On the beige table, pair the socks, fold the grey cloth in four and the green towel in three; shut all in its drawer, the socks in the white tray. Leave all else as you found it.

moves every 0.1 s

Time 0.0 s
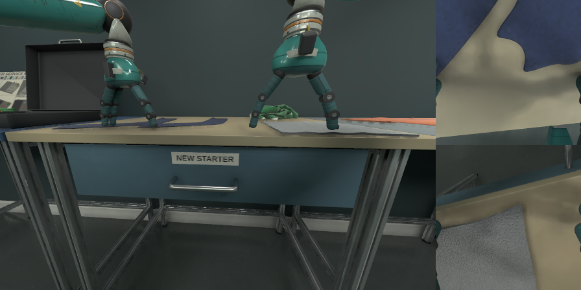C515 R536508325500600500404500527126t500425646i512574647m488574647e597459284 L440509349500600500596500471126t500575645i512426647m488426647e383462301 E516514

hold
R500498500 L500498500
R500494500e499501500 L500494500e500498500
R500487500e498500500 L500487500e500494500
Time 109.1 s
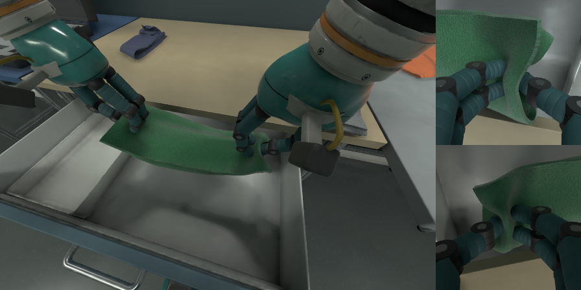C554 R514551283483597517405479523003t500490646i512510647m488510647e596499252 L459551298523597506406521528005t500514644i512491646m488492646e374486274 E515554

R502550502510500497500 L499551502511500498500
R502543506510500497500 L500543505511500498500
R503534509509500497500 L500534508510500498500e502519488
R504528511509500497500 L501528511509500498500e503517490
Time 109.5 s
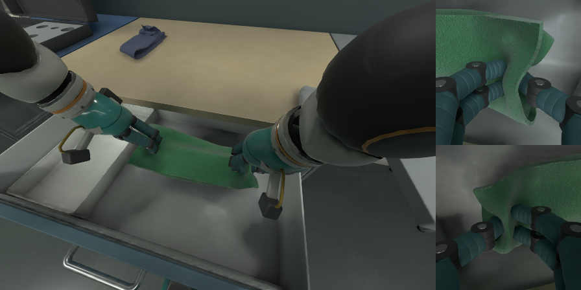C554 R514569285486594531404479520003t500490646i512510647m488510647e594508246 L460569300528594520407521531005t500514644i512491646m488492646e374497267 E515554

R505525513509499497500 L502526513509500498500e504522486
R506523515509499497500 L502524515509500498500e506526481
R506523515509500497500 L502523515509500499500e507528479
R505522515509500497500 L502522515509500499500e509527478
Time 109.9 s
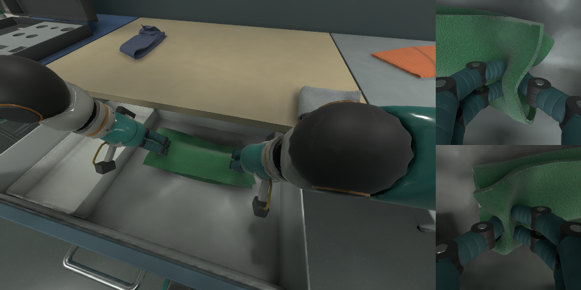C554 R516579291489590543404480517003t500490646i512510647m488510647e592512243 L462579305531590532408520534005t500514644i512491646m488492646e376507260 E515554

R505520513508500497500t500522488i500482492m500482492 L501521513508500499500i500515493e509525479
R505512509506500498500t500513493i500491495m500490495 L499513510506500499500t500489494i500507496m500508495
Rt500495498i500506499m500506499 L497507504t500504499i500492500m500492499
R504501502t500482500i500517500m500517500 L497501503t500515501i500482501m500481500
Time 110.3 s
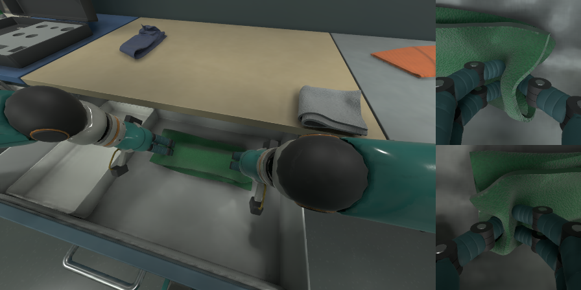C554 R517584294491586550403481516007t500489645i512513646m488513647e591515241 L462584309533586538408519536009t500515644i512488646m488489646e378513254 E515554

R504501501t500480500i500518500m500518499 L497501501t500517502i500482501m500481500
R503501500t500484501i500514500m500514500 L498501501t500513501i500486500m500485500
R502500500t500494500i500506500m500506500 Lt500505500i500495500m500494500
R502500500t500499500i500501500m500501500 L498500501t500501500
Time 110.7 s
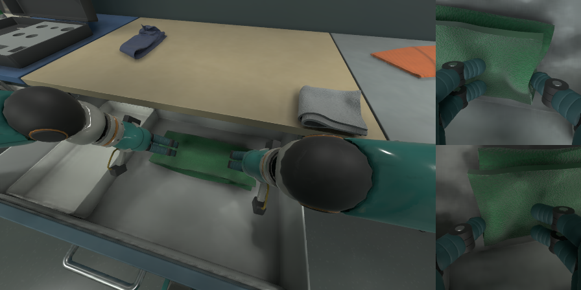C554 R518584294492586550403482516043t500469645i512530646m488530646e592514241 L461585310532586539408518535043t500531645i512470646m488471646e378513254 E515554

R502500500
R502500500 L498500500t500499500
R502500500 L498500500
L498500501
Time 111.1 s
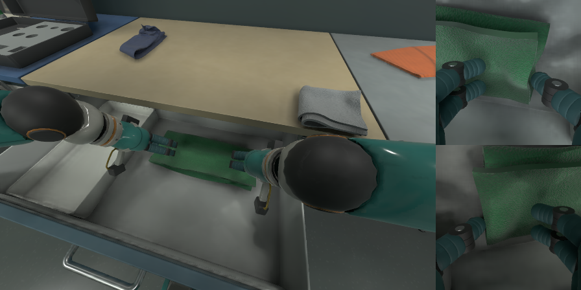C554 R519584294492586550403482516043t500469645i512529646m488529646e592514240 L460584310532586539408518535043t500530645i512471647m488471646e377512254 E515554

R501500499
L499500501
hold
hold
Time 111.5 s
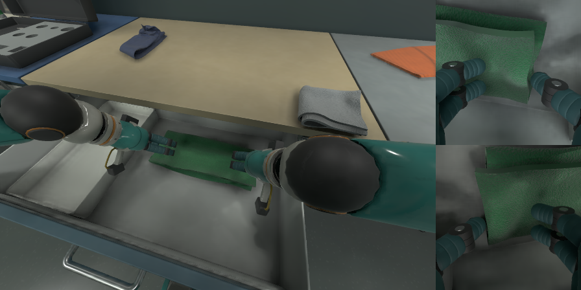C554 R520584294492586550403482516043t500469645i512529646m488529646e593514240 L460584310532586539408518535042t500530645i512471647m488471646e377512254 E515554

hold
hold
hold
L500499500
R501499500
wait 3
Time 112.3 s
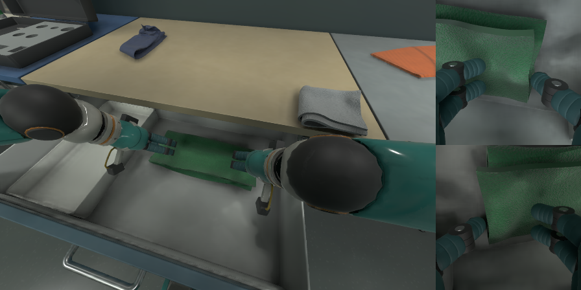C554 R520584294492586550403482516043t500469645i512529646m488529646e593514240 L460584310532586539408518535042t500530645i512471647m488471646e377512254 E515554

R502490500 L498490500
R504480499499500500500i500501500m500501500 L496478500t500501500i500499500m500499500
R505473497497500499500 L494470500497500503500e491481512
R505469495493500498500 L492466498493500506500e493475521
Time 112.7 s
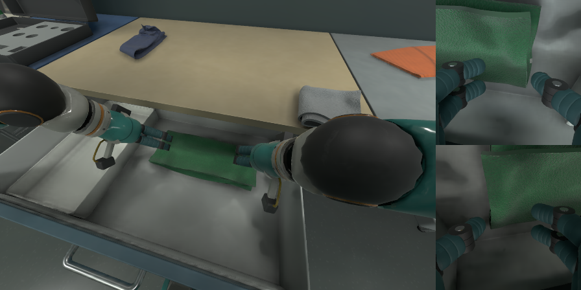C554 R521576293492587548403482516043t500469645i512530646m488530646e596510242 L458576310531587537408517535043t500531645i512470647m488470646e374507256 E515554

R507462492486499497500 L490458496488501510500e496469529
R507454489480498496500 L488451494484502513500e501466536
R507451487477498495500 L487448494481503516500e507467539
R507451487477498495500t500499500i500501500m500501500 L486448497481505516500t500505500i500495500m500496500e511469538
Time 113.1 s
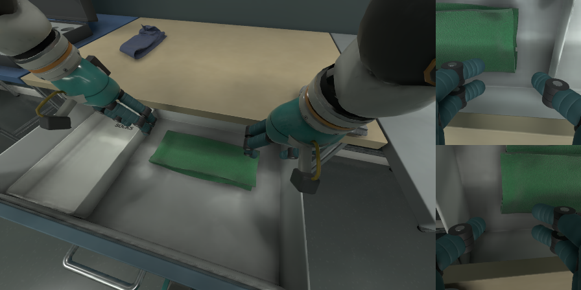C554 R524558288496597524402492517043t500469645i512530646m488530646e598497251 L452557307514597517407508535044t500531645i512470647m488470646e374494270 E515554

R510448494479499495500 L486449509486513514500m500495500
R513452501482500494500 L486456522491520512500
R517456516489501493500t500499500 L487463537496526509500
R521466529494502492500 L488473546500531505500
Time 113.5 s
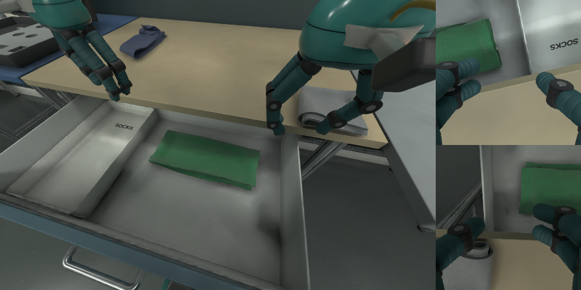C554 R530537289504600500402504517045t500468645i512531646m488531646e597483259 L446537316498600503419497559053t500536645i512466647m488465646e379481282 E515554

R525480537497503491500e493474513 L488484549502533503500
R527491541498503490500e491470513 L488490550503534503500
R529495542498502489500e488474513 L488495550503534503500
R527495539499502490500e486483511 L488498550503534503500
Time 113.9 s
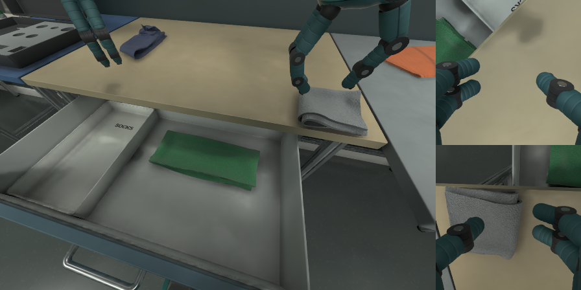C554 R542532305518598495404519520045t500468645i512531646m488531646e593471265 L441532338497600507458492590053t500536645i512465647m488465646e383477288 E515554

R521497531499502492500 L487501549503535504500
R516497523500501494500 L487500550504535503500
R508499512 L487500549504534503500
L488500550503534503500
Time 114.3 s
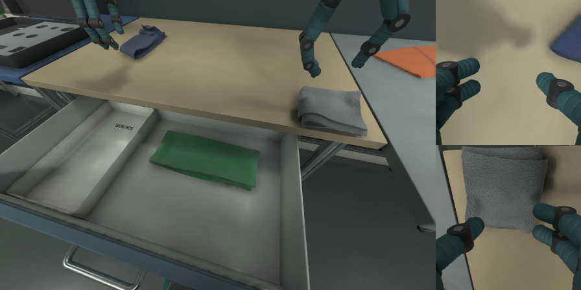C554 R550531315527596493406527522045t500468645i512531646m488531646e588468268 L435532360497599513509487599053t500536645i512465647m488465646e390475293 E515554

L488500550503534503500
L488500547504532503500
L490500540504528503500
L492500531503521502500
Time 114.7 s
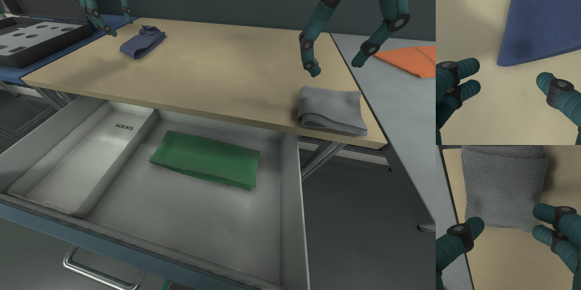C554 R550531315527596494406528522045t500468645i512531646m488531646e588468268 L431532380500599517553485584053t500536645i512465647m488465646e401474300 E515554

L496500517502512501500
hold
R500500500
hold
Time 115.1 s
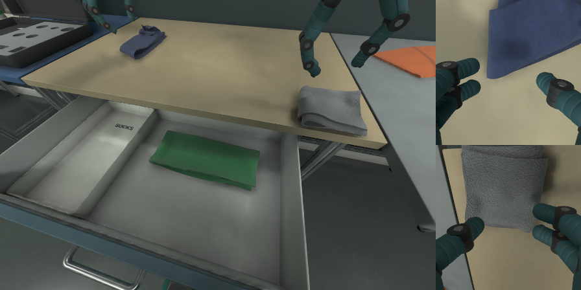C554 R550531315527596494406527522045t500468645i512531646m488531646e588468268 L430532384502598519562484577053t500536645i512465647m488465646e405473302 E515554

R500501500500501500500 L500502501
R499510499 L498510503501500502500
R498519498500501500500 L497519505503500504500
R497527496500502500500 L496526506504500505500
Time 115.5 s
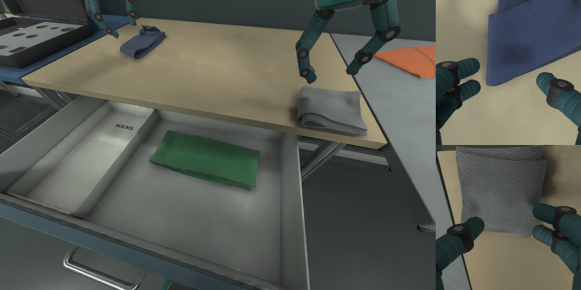C554 R549535315527596493407528523046t500468645i512531646m488531646e588471268 L429536385499598521562485577053t500536645i512465647m488465646e406475302 E515554

R497529496500502500500 L496528506504500505500
R498527497 L498525504503500504500
R499521498 L499521503
R499518499 L499518501
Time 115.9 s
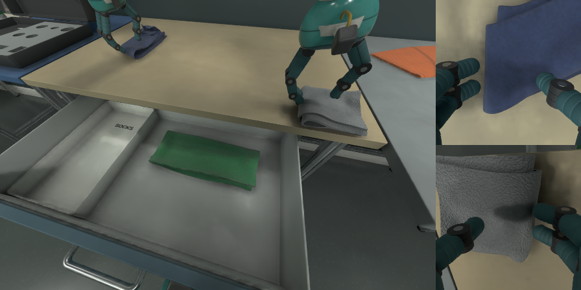C554 R548546314527596493407528525046t500468645i512531646m488531646e587477267 L428547387493597525563485576053t500536645i512465647m488465646e409480302 E515554

R500516500t500504500i500496500m500496500 L499516500t500496500i500504500m500504500
R501510500t500505500i500495500m500495500 L501510501t500495500i500505500m500505500
R502504500t500505500 L502506501i500505500m500504501
R502502500t500505500i500495500m500495500 L503506502t500495500i500505500m500504501
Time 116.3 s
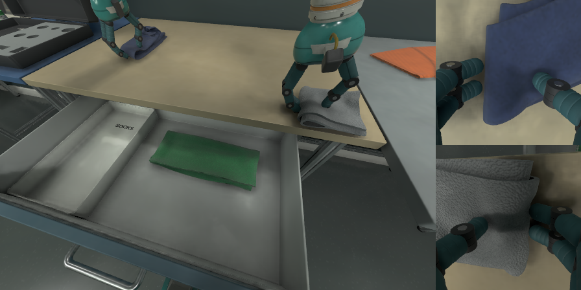C554 R549551314527596493407528525037t500472645i512527646m488527646e586480267 L427550388493597524563485576046t500532645i512469647m488467646e411481303 E515554

R502501501t500505500i500495500m500496500 L503506503t500495500i500505500
R502501501t500505500m500496500 L503506504t500495500i500505500m500504501
R503501500t500505500i500495500m500496500 L503506503t500495500i500505500
Rt500505500i500495500m500496500 L503506503t500495500i500505500
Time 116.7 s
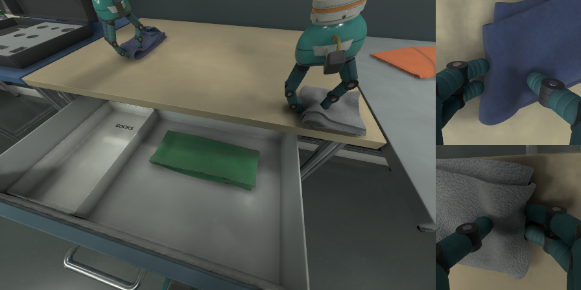C554 R550551313527596493407528525029t500477646i512522647m488523646e587480267 L428550389493597524563486576037t500526645i512475647m488469645e414481303 E515554

R502501501t500506500i500495500m500496500 L503506503t500495500i500505500m500499501
R502501501t500506500i500495500m500495500 L504506504t500495500i500505500
R503501500t500506499i500495500 L504507504t500495500i500505500
Rt500504499i500494500m500495500 L504507504t500495500i500505500m500499501
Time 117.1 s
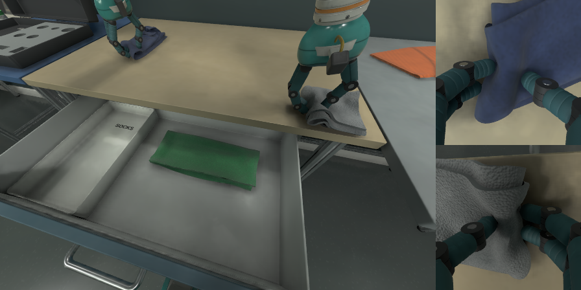C554 R551551313527596493407528525021t500481646i512519647m488519647e588480266 L429550390493597524563486576030t500521645i512481647m488466645e416481304 E515554

R502502501t500501499i500494499m500495500 Lt500495500i500505500m500499501
R502502501i500493500m500495500 L503507504t500495500i500505500m500499501
R503502500i500493500m500494500 L503508504t500495500i500505500
R503502500t500501500i500493500m500494500 L503508504t500495500i500506500m500499502
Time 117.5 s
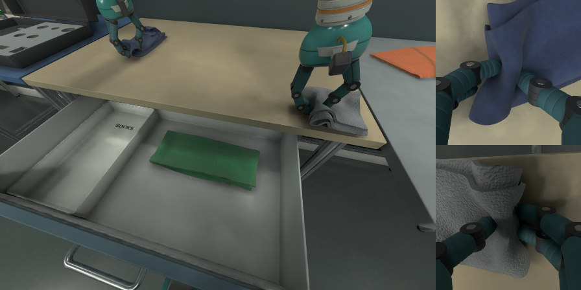C554 R551551313527596493407528525018t500480646i512515648m488515647e588480266 L429550390493597523563486577024t500515646i512486647m488462645e418481305 E515554

R503503500t500501500i500492499m500493500 L504508504t500495500i500506500
R503503501i500491498m500493499 Lt500494500i500506500m500500502
R503503501i500491498m500492499 L503509504t500494499i500507499m500500501
R504503500i500491499m500492499 L504509504t500493499i500508499
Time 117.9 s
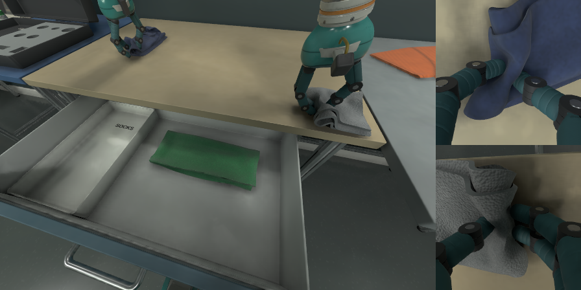C554 R552552313527596493407528525014t500478646i512509648m488510648e589480266 L430550391493597523563486576020t500511646i512490648m488459645e421480306 E515554

Rt500502499m500492499 L504510504t500497499
Ri500497499m500492499 Lt500491496i500509496m500508501
R502503501t500508498i500494497m500494497 Lt500482491i500516492m500516500
Rt500517495i500488494m500488494 Lt500476487i500521489m500522499
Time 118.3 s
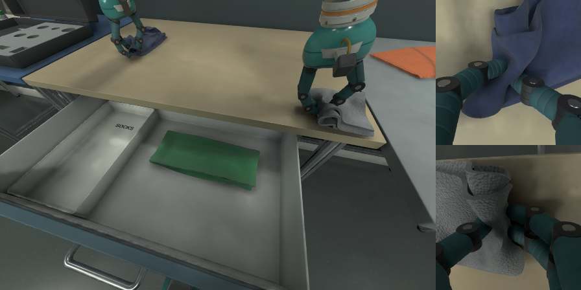C554 R553552313527596493407528525012t500477646i512506648m488506648e589480266 L430550392492597523563487577016t500508645i512491648m488459644e422480306 E515554

R501501501t500525490i500482491m500483490 L503507503
R502493501t500525489i500481490m500482490 L502497503502500499500
R502484500 L501486503503500499500t500479489i500524490m500507500
R503474499e507483500 L500473503503500500500m500506499
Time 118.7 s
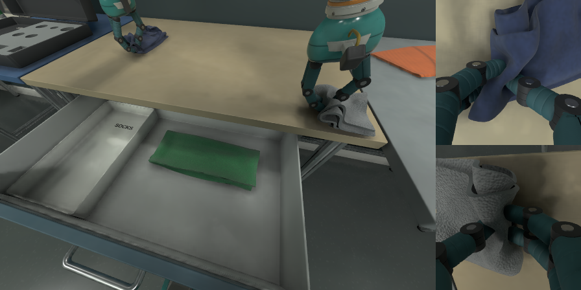C554 R553548312527596493407528525006t500480645i512503647m488504646e591478265 L431548392493596526563484576005t500505644i512489648m488476644e419479305 E515554

R504468499e507479500 L500465502503500500500t500484492i500521492m500501500
R504468498 L501464502503500500500t500490496i500517494m500496501
R503470498 L501467503503500500500
R503473499 L501470503t500489495
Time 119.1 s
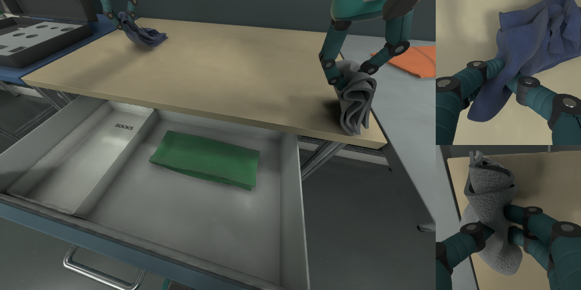C554 R555534312527596493407527525006t500480645i512503646m488504646e594470265 L431532394493595530563481575007t500505646i512489649m488473645e412473305 E515554

R503479500 L500477502501500500500
R502489499 L500487501t500488495i500518493m500501500
hold
hold
